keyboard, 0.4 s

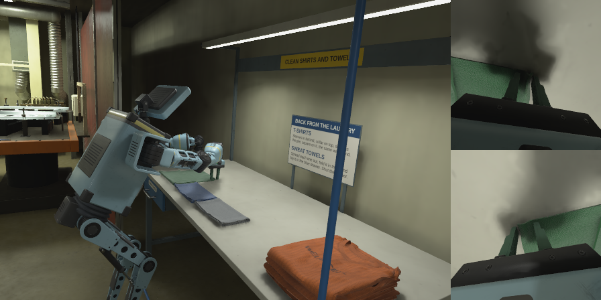R -40 588 1967, -4 100 5, -87 -1 -50, 33. L -167 588 2177, 0 100 1, 87 -1 50, 25. Base. Camera 1404, 1 20 98, 100 -6 0

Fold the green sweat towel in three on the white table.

R> a4 s2 x15 L> a3 s2 x8
